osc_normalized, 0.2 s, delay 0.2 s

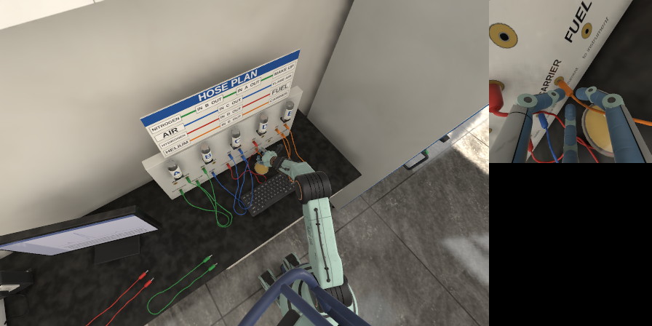R 664 -200 76, 77 -1 -64, -64 0 -77, 21, tips 0 -18 146, 16 9 146, -16 9 146. Base. Camera 168 242 1216, 39 -26 -89, -53 -85 1

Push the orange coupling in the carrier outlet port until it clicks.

[0.000, 0.000, 0.000, 0.000, 0.000, 0.000, 0.90, 0.000, 0.022, 0.002, -0.020, -0.011, 0.001, 0.020, -0.011, 0.001, 0.000, 0.000, 0.000]
